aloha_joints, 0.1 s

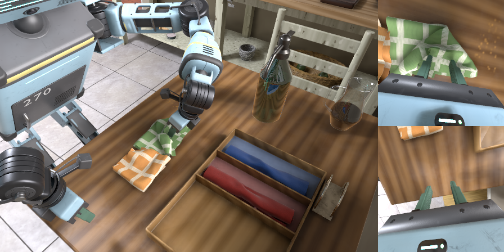R joints 139 51 -101 107 107 -76 -37, 509 -205 860, 0 26 -97, 100 2 0, 45. L joints 132 35 -110 94 -64 89 55, 469 186 780, -43 1 -90, 0 100 1, 42. Torso joints 284. Base. Camera 897 -307 1446, -43 56 -71, 80 60 0
[2.311, 0.603, -1.914, 1.638, -1.112, 1.557, 0.953, 0.38, 2.419, 0.896, -1.755, 1.875, 1.871, -1.321, -0.650, 0.41, 0.284, 0.000, 0.000, 0.000]

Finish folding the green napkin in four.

[2.309, 0.603, -1.914, 1.638, -1.114, 1.555, 0.953, 0.38, 2.419, 0.896, -1.755, 1.875, 1.871, -1.321, -0.650, 0.41, 0.284, 0.000, 0.000, 0.000]
